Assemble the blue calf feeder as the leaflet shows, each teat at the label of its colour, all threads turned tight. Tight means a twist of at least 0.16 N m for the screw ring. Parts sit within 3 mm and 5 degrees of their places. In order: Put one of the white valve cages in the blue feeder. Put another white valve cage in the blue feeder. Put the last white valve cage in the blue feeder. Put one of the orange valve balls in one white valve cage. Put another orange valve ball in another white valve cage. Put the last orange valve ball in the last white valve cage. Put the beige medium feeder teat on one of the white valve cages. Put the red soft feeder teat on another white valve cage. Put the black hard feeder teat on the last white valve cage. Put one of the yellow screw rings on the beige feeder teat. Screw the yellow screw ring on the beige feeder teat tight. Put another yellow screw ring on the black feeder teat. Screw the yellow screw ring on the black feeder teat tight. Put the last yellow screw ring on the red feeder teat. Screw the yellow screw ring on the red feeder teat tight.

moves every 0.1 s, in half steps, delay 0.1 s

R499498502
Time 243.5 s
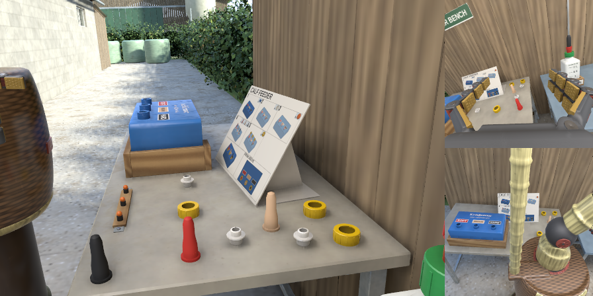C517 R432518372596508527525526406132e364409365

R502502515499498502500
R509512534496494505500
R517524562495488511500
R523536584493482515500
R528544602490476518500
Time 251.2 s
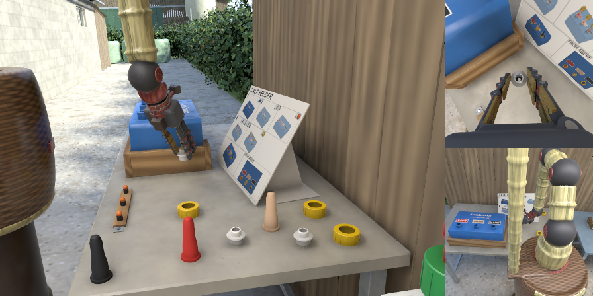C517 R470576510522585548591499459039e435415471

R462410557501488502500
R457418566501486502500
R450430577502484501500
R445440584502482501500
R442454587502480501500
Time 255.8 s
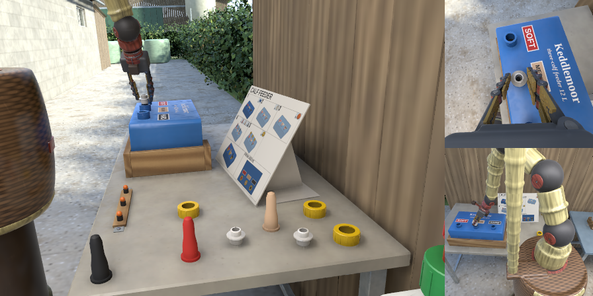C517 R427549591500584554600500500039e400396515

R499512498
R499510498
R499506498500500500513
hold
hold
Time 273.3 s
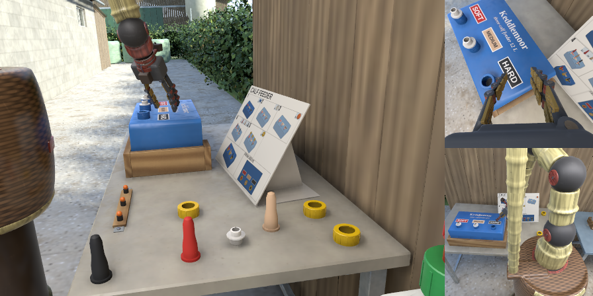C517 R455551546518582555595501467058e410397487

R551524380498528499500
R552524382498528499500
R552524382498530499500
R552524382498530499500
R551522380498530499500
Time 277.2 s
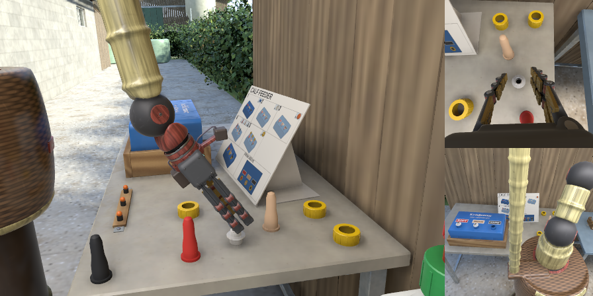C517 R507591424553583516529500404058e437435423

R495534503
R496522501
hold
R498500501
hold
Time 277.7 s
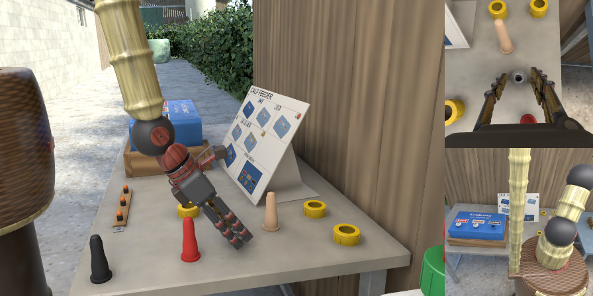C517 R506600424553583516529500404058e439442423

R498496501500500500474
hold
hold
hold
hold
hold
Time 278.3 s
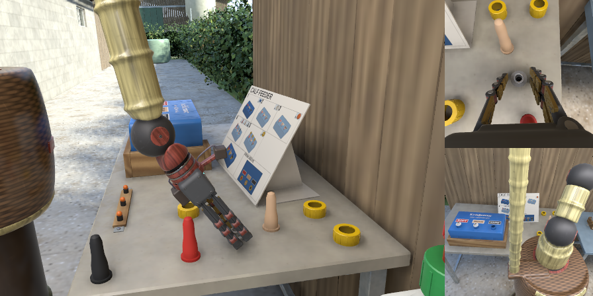C517 R506599424553583516529500404050e439442423

hold
hold
hold
hold
R490482514500498500500
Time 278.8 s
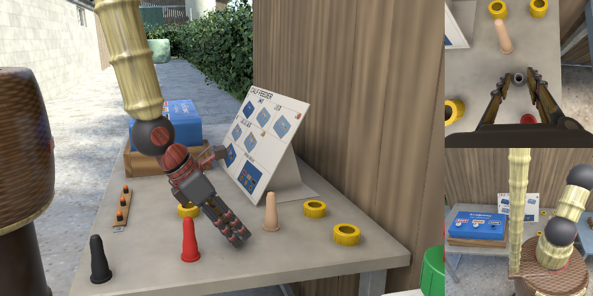C517 R506599424553583516529500404039e439442423

R481464530500494500504
R467450555500490500500
R454448576500486500500
R445446592500480500500
R440446601500476500500
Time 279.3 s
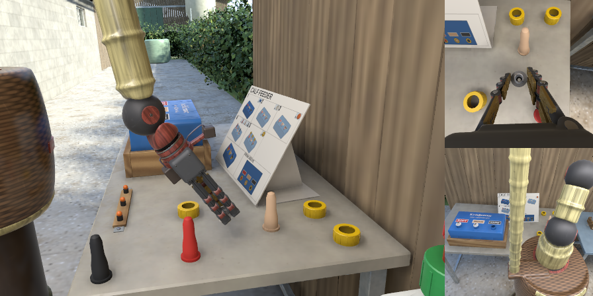C517 R499590437552583520536500407040e435433429

R437446604502476501500
R435448606502474501500
R434450608502472501500
R436452608502472501500
R436452608502470501500
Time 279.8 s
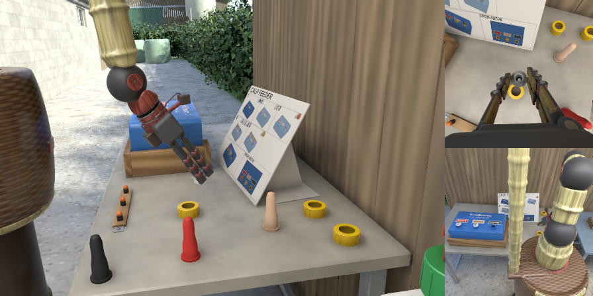C517 R484577464546583530556499417040e427419443

R436452608502470501500
R434452608504468501500
R434452608504468501500
R435450606502466501500
R435452606502466501500
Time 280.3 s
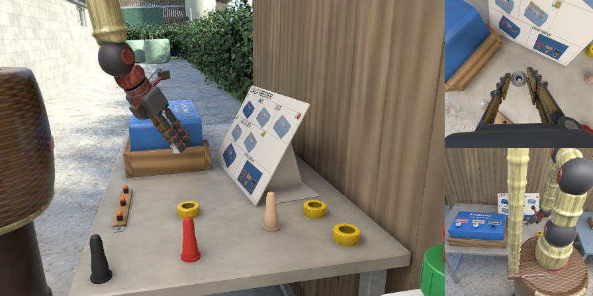C517 R467565492537583541575499434040e418407458

R435452606502466501500
R435452606502466501500
R435452606504466501500
R437452606503466503500
R437452606501466502500
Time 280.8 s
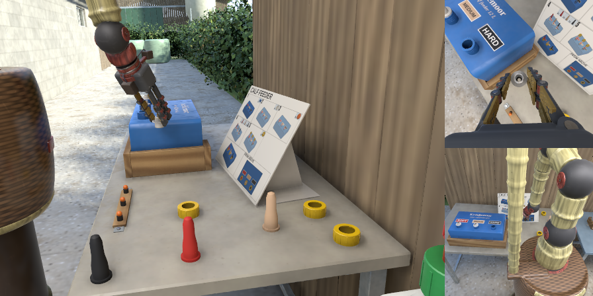C517 R451553520523583550591499459040e407397471

R437456604502468501500
R441462593502472501500
R450470577504476501500
R465480552504482501500
R480490532501488502500
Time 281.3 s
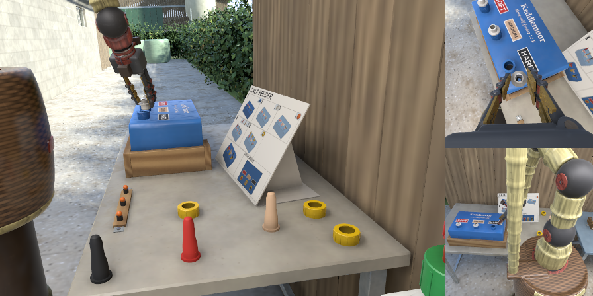C517 R437545544510583554598499482040e400389483

R492496514e511502518
Re509504511
hold
hold
hold
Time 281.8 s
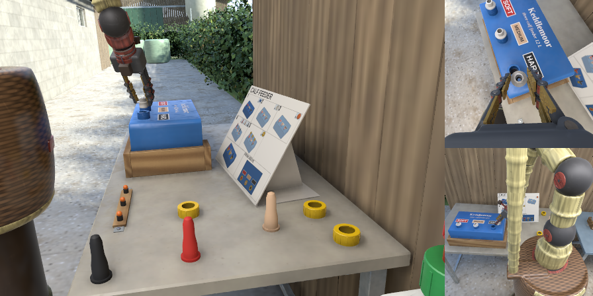C517 R435544547508583555599501485040e400389486

hold
R499496496
R500496494
hold
hold
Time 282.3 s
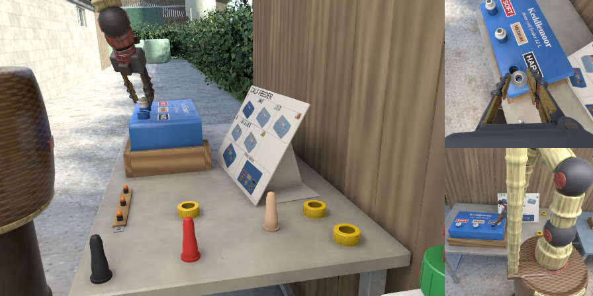C517 R435544547508583555599501485040e400389485

hold
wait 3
R494498507
R490500518
R487504529
R488506534
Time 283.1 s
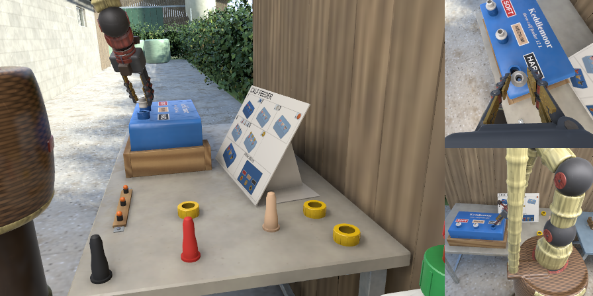C517 R435544549508583555599501485040e400389487

R489508530
R491508522
R493508510
R496506501
R499506498
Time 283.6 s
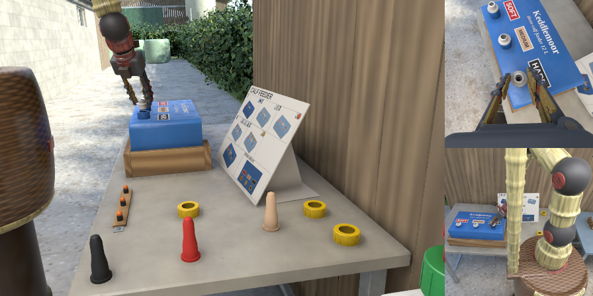C517 R433547556508583554599501485040e399392491

R499510496
R499512498
R499512498
R499508498501500498500
R499506498501500498513
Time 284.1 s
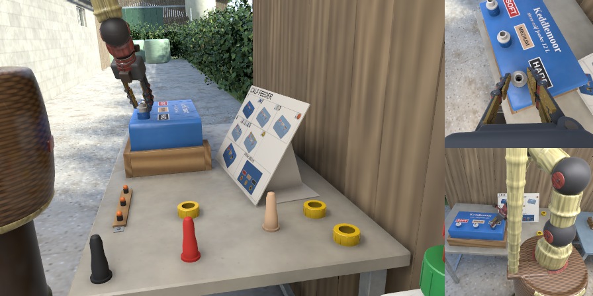C517 R433551556508583555599501485040e400395492

hold
hold
hold
hold
hold
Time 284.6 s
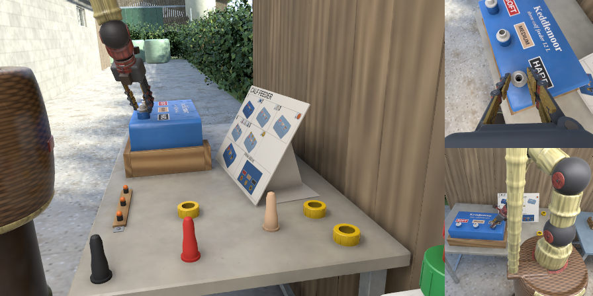C517 R433552556508583555599500485041e400397493

hold
hold
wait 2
R497490491
R496482478
R495484453500502500500
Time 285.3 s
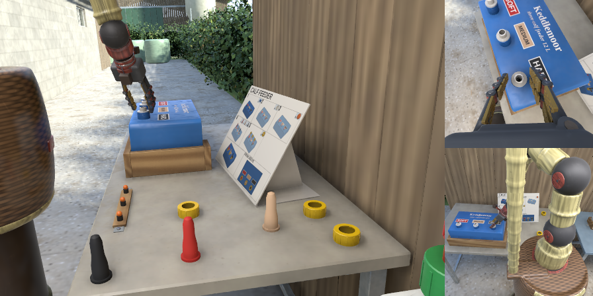C517 R432552556508583555599500485053e400396492

R493494427499504502500
R491506405499506502500e512494460
R492514395498508499500e515502458
R490522388498508499500
R491526391498510499479
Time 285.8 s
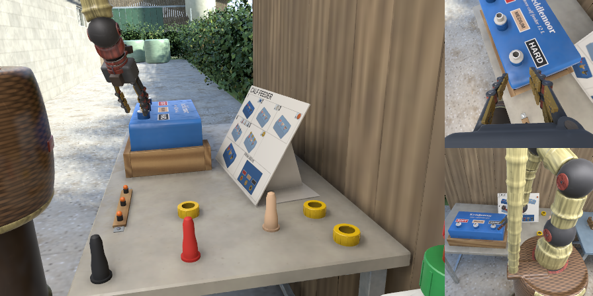C517 R431552537510584554598500481053e400393482

R491532393498512501500
R492538395496512501500
R491546399496512499500
R492556403496514499500
R492570414498514499500
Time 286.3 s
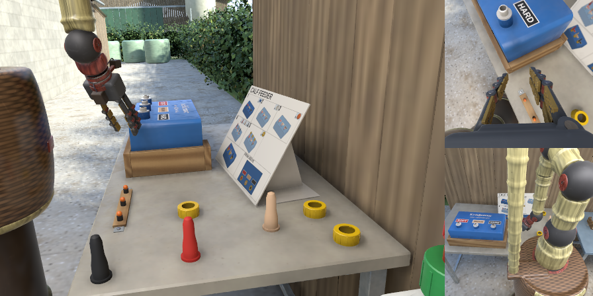C517 R429561509515584552596500472051e405400468

R494582429498510501500
R496582451496506501500
R499574468
R499556483
R496538493e524540503
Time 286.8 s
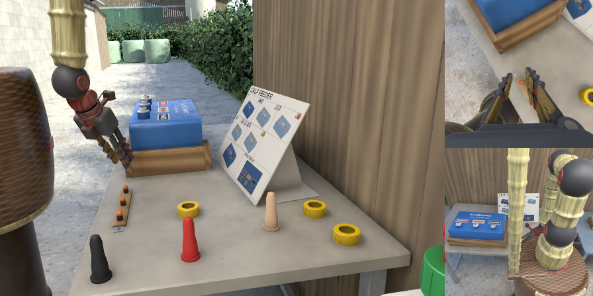C517 R427581494517585549594501466032e415418459

R497516497e519520508
R499504498e509506505
Re501500502
hold
hold
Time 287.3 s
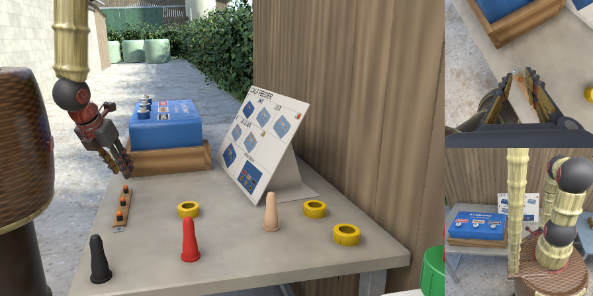C517 R427587493518586549594500465032e418424459

R498498499500498500500
hold
hold
R499496498
hold
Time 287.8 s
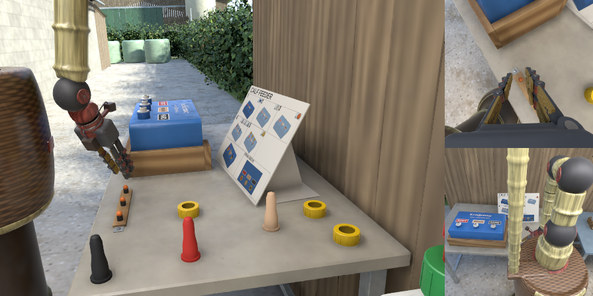C517 R427587493517586549594500466032e418424459

hold
R500512500
R504530501
R504542501e531546509
R504542499
R502534499e529538509
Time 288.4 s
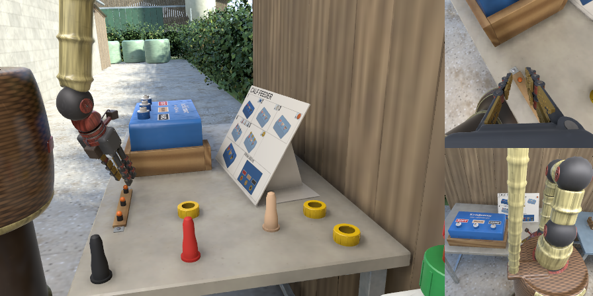C517 R428594493517586549594500466032e421429460

R501518498
R497506497
R497500497
hold
R500498500500500500477
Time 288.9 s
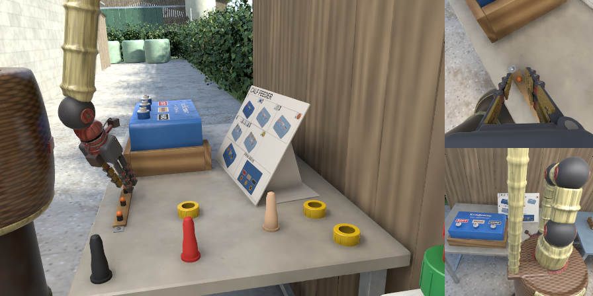C517 R428598493517586549594500466032e425435461

hold
hold
R499496498
hold
hold
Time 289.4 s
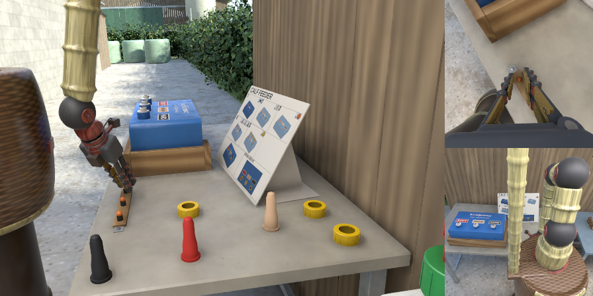C517 R428598493517586549594500466018e425435461

hold
hold
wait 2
R498476499
R498452501498502499500
R498424506
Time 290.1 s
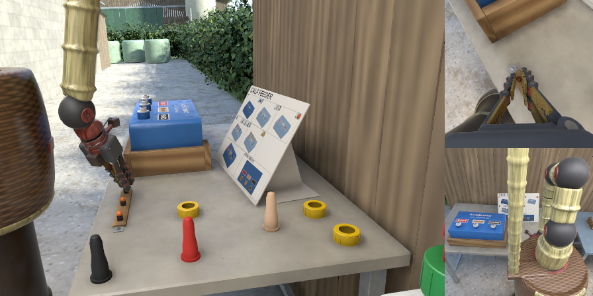C517 R428597493517586549594500466013e424434461

R497404511498500501500
R499388523498496501500
R498384535498492501500
R497386551498488501500
R495392565499486504500
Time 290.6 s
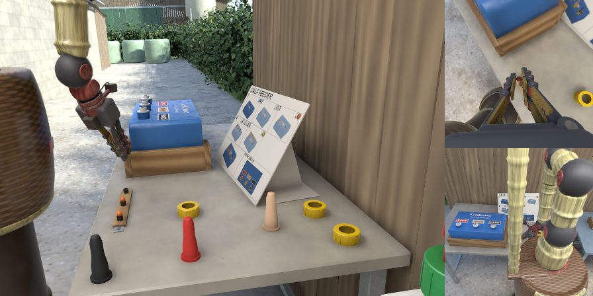C517 R428572498517587546594499467013e413408465

R495404580499484504500
R495418593498480501500
R493434605498478501500
R491446612498478501500
R491460619499480502500
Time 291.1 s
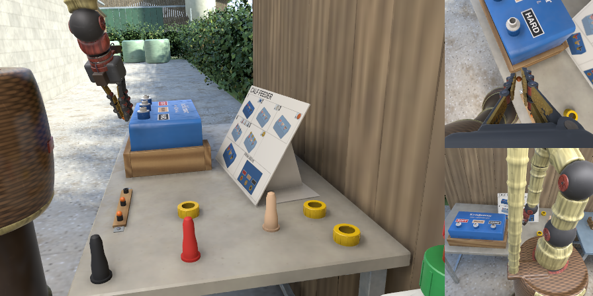C517 R427549520510589545598499481013e400386476

R493472621499482502500
R492482623499484502500
R492486623498484501500
R492488623498486499500
R492490623498488499500
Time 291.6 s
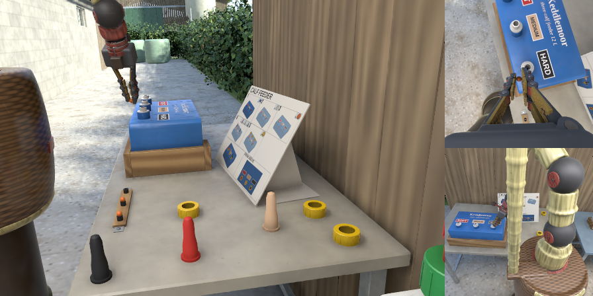C517 R426543552501590543600500497013e398382495

R493492621498490499500
R493492621498490499500
R493492621500492500500
R493492621500494500500
R493492619498494499500
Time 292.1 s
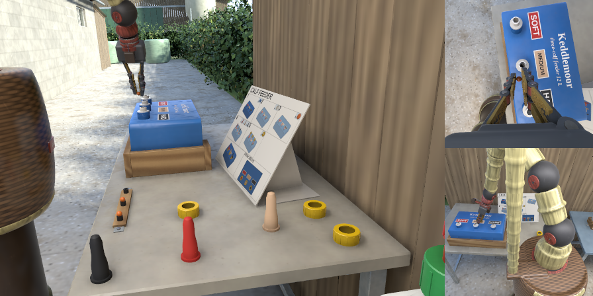C517 R424542585498592540600500506013e398386515

R494494617498494499500
R493496606498496499500
R494498588
R496500561500500500500
R497502537
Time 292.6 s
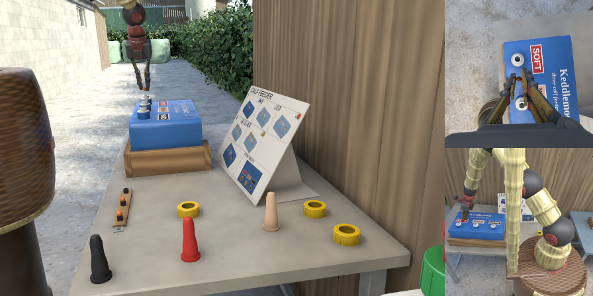C517 R423542614496593537599500511013e395396529

R498500514
hold
hold
hold
hold
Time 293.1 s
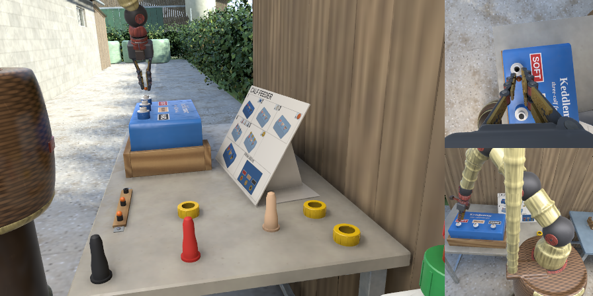C517 R423542620496593537599500511013e395398531

R499498498
hold
hold
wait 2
R495502509
R489508522
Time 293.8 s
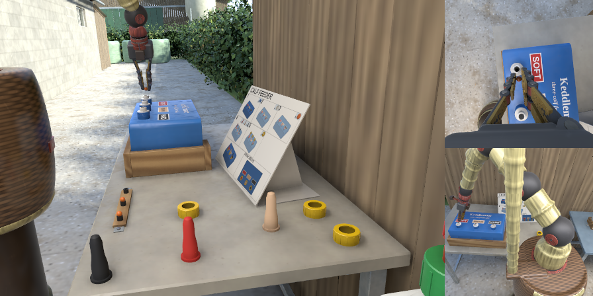C517 R423542620496593537599500511013e395399531

R487516529
R487520528
R493518517
R497508503502498499511
R499500496
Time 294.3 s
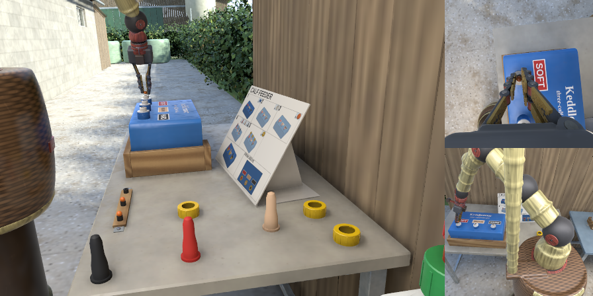C517 R421547627496593537599500511013e394404536

R500498494500500500500
hold
hold
R496496499
hold
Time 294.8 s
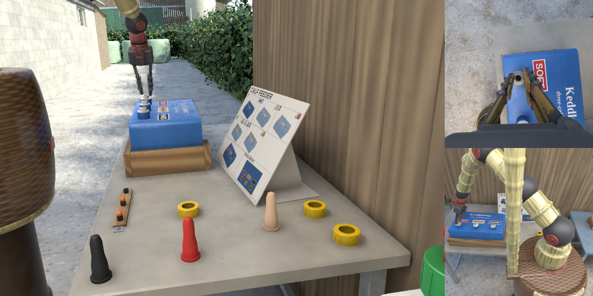C517 R421548626496593537599500511024e394405536

hold
R499496496
hold
hold
R499476489502500501508
R500456479
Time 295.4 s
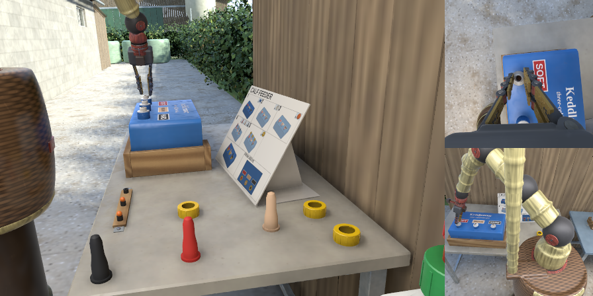C517 R421548626496593537599500511024e394405536

R502444451
R502450417502502501500
R504462390504504501500
R508478375504504501500
R508494369502504501500
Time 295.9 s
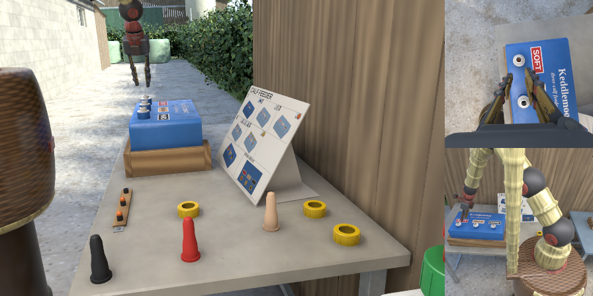C517 R422537608497592540600500509032e394391525

R508504369502506501500
R506510370502508501500e520478454
R506514370502508501500e523486457
R507516373502508501500
R508520371502510499500
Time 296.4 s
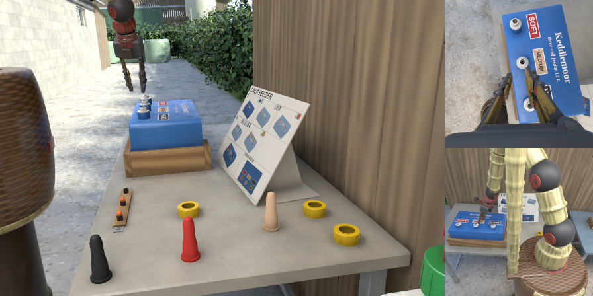C517 R424539575499591542600500503032e397382510

R508518371502512499500
R506518368502512499500
R508518371502514501500
R508520371502516501500
R510520371502520501500
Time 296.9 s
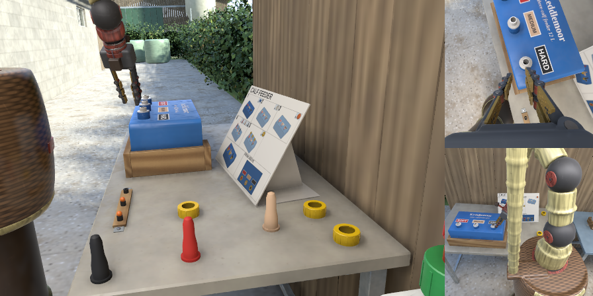C517 R427544541504589545600500491032e401382492

R508520369502522499500
R510522371501524498500
R509526373501524498500
R510534376501526498500
R510542376501530498500
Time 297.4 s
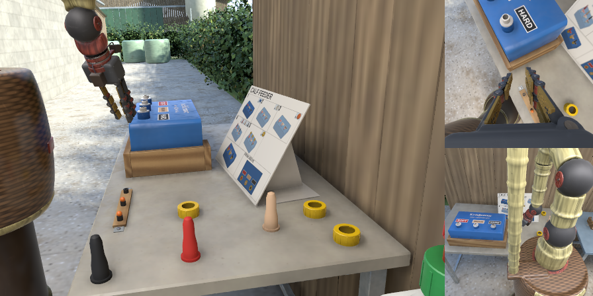C517 R429551508513588546596500472032e406386473

R509554381501530498500
R511564388501530498500
R509580400501528498500
R508592417501524498500
R503594440501518498500
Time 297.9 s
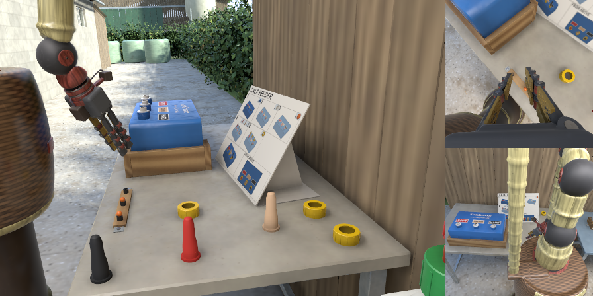C517 R431568479526586544586501448032e417402451

R503586463501510498500
R501566482
R500544494
R499520498498502499500
R498506499
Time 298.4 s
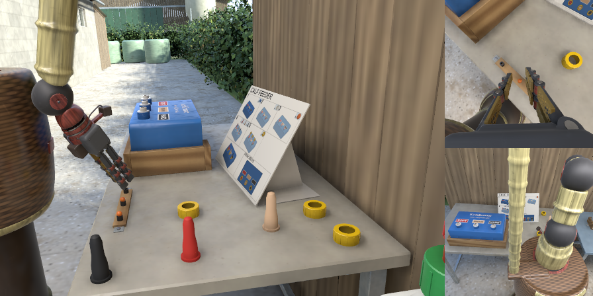C517 R431586472529586543582501443032e425423441

hold
hold
hold
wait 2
R499496502
hold
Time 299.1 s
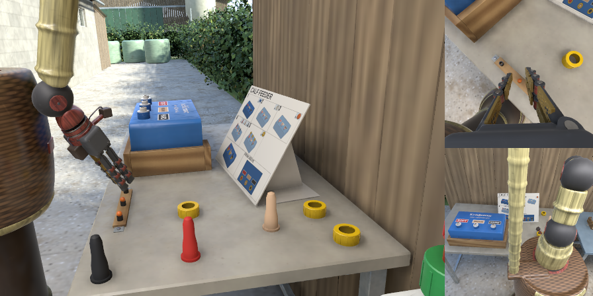C517 R432587472529586542582500443032e425424441

hold
R498498499
hold
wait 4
R498514499
R497530497
